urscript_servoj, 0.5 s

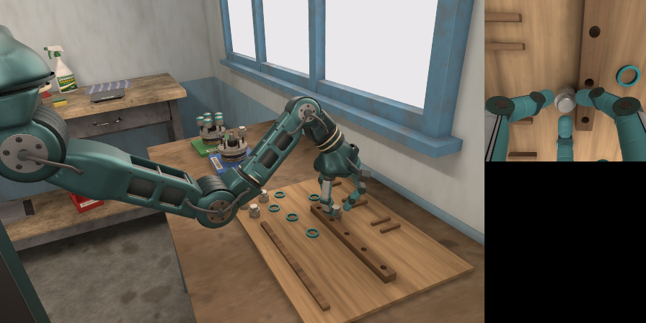R joints -6 48 84 -20 -95 -157, 637 23 42, 0 0 -100, -91 42 0, 30, tips 0 -24 152, 20 11 152, -21 12 152. Torso joints 473. Base. Camera 286 -580 498, 20 88 -43, 96 -27 -10
servoj([-0.1072, 0.8355, 1.4607, -0.3407, -1.6634, -2.7475])
rq_move(203)
set_thumb([0.000, -0.024, 0.152])
set_index([0.020, 0.011, 0.152])
set_middle([-0.021, 0.012, 0.152])
set_torso([0.473])
set_base([0.000, 0.000, 0.0000])

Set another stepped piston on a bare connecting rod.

servoj([-0.1071, 0.8344, 1.4570, -0.3395, -1.6592, -2.7452])
rq_move(248)
set_thumb([0.000, -0.015, 0.152])
set_index([0.014, 0.008, 0.152])
set_middle([-0.011, 0.006, 0.153])
set_base([0.000, 0.000, 0.0003])
